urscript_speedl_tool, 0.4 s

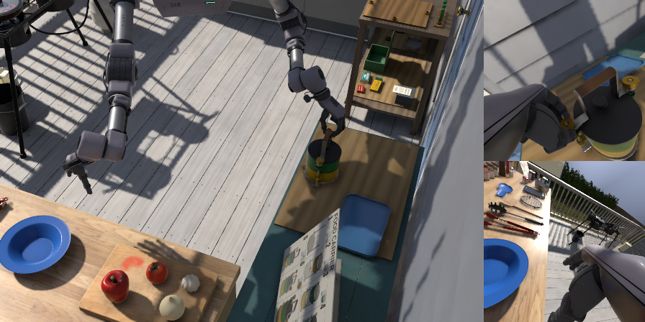R -505 1239 1135, -1 99 -13, -64 9 76, 96, tips 15 -12 123, 26 105 124, 5 106 125, -16 106 122, -40 102 103. L 344 1349 1496, -7 98 -16, -91 0 42, 18, tips 19 -31 124, 22 -66 125, 5 -62 124, -12 -42 57, -27 -39 52. Base. Camera 1500, 0 71 70, 100 -1 0

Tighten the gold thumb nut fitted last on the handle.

speedl(in_tool([0.000, 0.000, 0.000, 0.00, 0.00, 0.00]), a=5) # right
rq_move(0) # right
set_thumb([0.000, 0.000, 0.000]) # right
set_index([0.000, 0.000, 0.000]) # right
set_middle([0.000, 0.000, 0.000]) # right
set_ring([0.000, 0.000, 0.000]) # right
set_little([0.000, 0.000, 0.000]) # right
speedl(in_tool([-0.001, 0.000, 0.002, 0.03, -0.01, -0.15]), a=5) # left
rq_move(246) # left
set_thumb([-0.004, 0.002, 0.000]) # left
set_index([0.000, 0.000, 0.000]) # left
set_middle([0.000, 0.000, 0.000]) # left
set_ring([0.000, -0.002, -0.001]) # left
set_little([0.000, 0.000, 0.000]) # left
set_base([0.000, 0.000, 0.000])
